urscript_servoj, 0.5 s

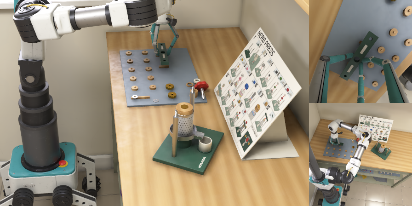R joints 111 21 -104 89 -76 81 65, 533 24 51, 0 0 -100, -100 0 0, 21, tips 0 -31 200, 3 8 197, -9 7 196. Torso joints 269. Base. Camera 272 -1814 1025, 11 83 -55, 99 -12 2
servoj([1.9294, 0.3636, -1.8211, 1.5522, -1.3324, 1.4219, 1.1390])
rq_move(224)
set_thumb([0.000, -0.031, 0.200])
set_index([0.003, 0.008, 0.197])
set_middle([-0.009, 0.007, 0.196])
set_torso([0.269])
set_base([0.000, 0.000, 0.0000])

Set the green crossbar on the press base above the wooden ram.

servoj([2.0369, 0.6409, -1.7933, 1.6710, -1.2913, 1.5374, 1.1046])
rq_move(246)
set_thumb([0.000, -0.006, 0.192])
set_index([0.001, -0.016, 0.191])
set_middle([-0.007, -0.008, 0.193])
